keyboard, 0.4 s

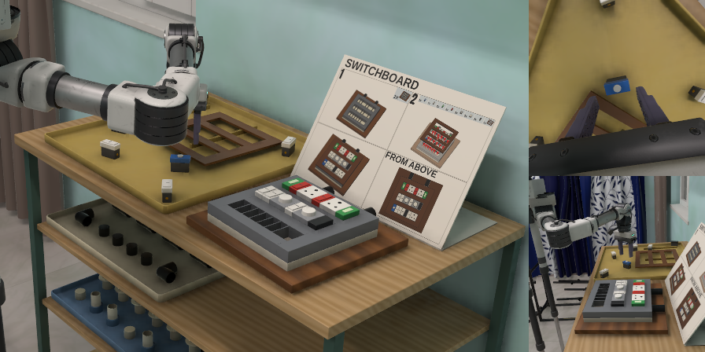R -152 733 1810, 0 100 0, -100 0 0, 57. Base. Camera 818, 2 41 91, 100 -5 0

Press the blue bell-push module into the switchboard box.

> a1 f8 w1 e1
